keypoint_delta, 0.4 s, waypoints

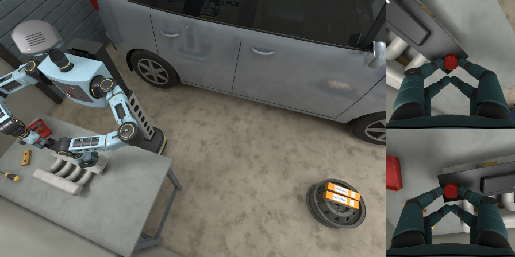R -950 977 448, 0 100 0, 87 0 -50, 22, tips 19 -19 131, 19 20 131, -19 7 127, -19 -6 127. L -624 978 331, 0 100 0, 92 0 39, 22, tips 19 19 131, 19 -19 131, -19 -7 127, -19 7 127. Base. Camera 1950, -6 88 47, 100 6 0

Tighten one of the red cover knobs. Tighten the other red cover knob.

R507500498486500486513500515t500497500i500504500m500506501r500494501 L506500504495501519502501481t500504500i500496500m500492501r500509501 B500500500
